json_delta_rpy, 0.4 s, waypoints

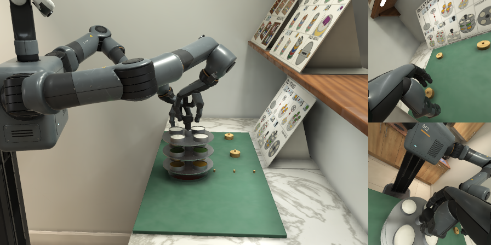R 540 -33 218, 0 0 -100, -86 52 0, 40, tips 17 18 124, 26 75 124, 6 75 125, -13 40 66. L 556 264 102, 0 0 -100, -87 -50 0, 56, tips 17 -10 124, 27 -82 125, 6 -83 124, -13 -41 66. Base. Camera 344 -1139 561, 15 94 -31, 99 -16 0

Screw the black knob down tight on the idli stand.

{"right": {"position": {"x": -0.8, "y": 0.8, "z": -0.1}, "rotation": {"roll": -0.4, "pitch": -0.1, "yaw": -0.5}, "grip": 0.30, "thumb": {"thumb_x": 0.0, "thumb_y": 8.0, "thumb_z": 0.0}, "index": {"index_x": -0.5, "index_y": -6.5, "index_z": 0.0}, "middle": {"middle_x": 0.0, "middle_y": -7.0, "middle_z": 0.0}, "ring": {"ring_x": 0.0, "ring_y": 0.0, "ring_z": 0.1}}, "left": {"position": {"x": 0.1, "y": 0.5, "z": -0.2}, "grip": 0.59, "thumb": {"thumb_x": 0.1, "thumb_y": 0.5, "thumb_z": 0.0}, "index": {"index_x": -0.4, "index_y": 0.1, "index_z": 0.0}, "middle": {"middle_x": 0.0, "middle_y": -0.4, "middle_z": 0.0}, "ring": {"ring_x": -0.1, "ring_y": 0.0, "ring_z": 0.1}}, "base": {"forward": 0.2, "left": 0.0, "turn_left": 0.0}}
